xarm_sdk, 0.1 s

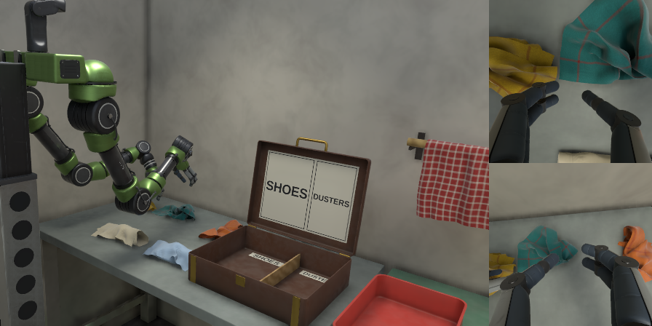R 681 -74 983, 52 0 -85, 0 -100 0, 34, tips 0 -26 145, 12 25 147, -12 25 147. L 649 117 872, 8 0 -100, 0 -100 0, 34, tips 0 26 145, 12 -25 146, -12 -25 146. Base. Camera -730 -1378 1532, 80 56 -23, 58 -81 5
right.set_servo_cartesian([680.9, -74.0, 982.7, 179.9, -31.6, 0.3])
right.set_gripper_position(229)
right.move_thumb(0.0, -26.3, 145.3)
right.move_index(11.5, 24.9, 146.9)
right.move_middle(-11.5, 24.6, 146.7)
left.set_servo_cartesian([649.4, 116.6, 871.6, 179.9, -4.6, 0.1])
left.set_gripper_position(229)
left.move_thumb(0.0, 26.0, 144.9)
left.move_index(11.5, -25.2, 146.4)
left.move_middle(-11.5, -25.1, 146.3)
base.move(0.0, 0.0, 0.0)

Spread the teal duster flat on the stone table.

right.set_servo_cartesian([681.0, -74.0, 982.6, 179.9, -31.6, 0.2])
right.set_gripper_position(232)
right.move_thumb(0.0, -26.2, 145.1)
right.move_index(11.5, 25.1, 146.9)
right.move_middle(-11.5, 25.0, 146.8)
left.set_servo_cartesian([644.3, 111.7, 853.0, 179.9, -0.3, 0.1])
left.set_gripper_position(233)
left.move_index(11.5, -25.4, 146.2)
left.move_middle(-11.5, -26.0, 146.1)
